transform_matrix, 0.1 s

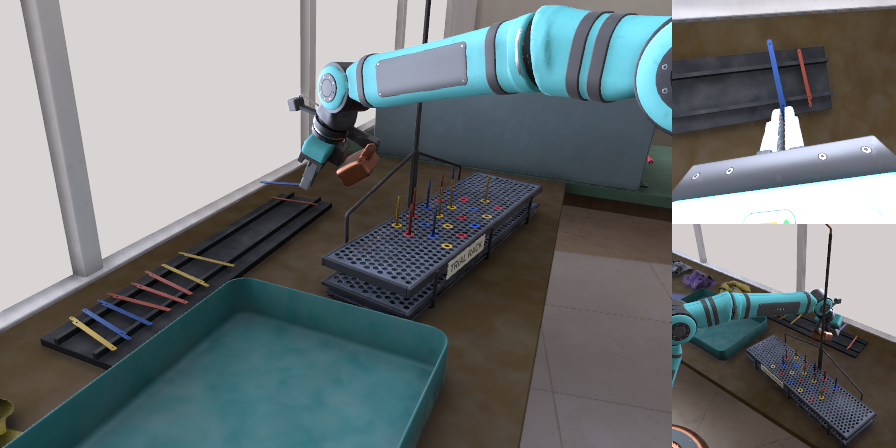R 949 -72 95, 46 0 -89, 40 -89 21, 5. Base. Camera 189 600 438, 65 -65 -39, -70 -72 2
matrix: 0.790 0.403 0.462 0.949 0.455 -0.891 0.001 -0.072 0.412 0.210 -0.887 0.095; gripper: 0.005
base: 0.000 0.000 0.000

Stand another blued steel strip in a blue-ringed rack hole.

matrix: 0.523 0.683 0.510 0.912 0.826 -0.553 -0.107 -0.063 0.208 0.477 -0.854 0.147; gripper: 0.006
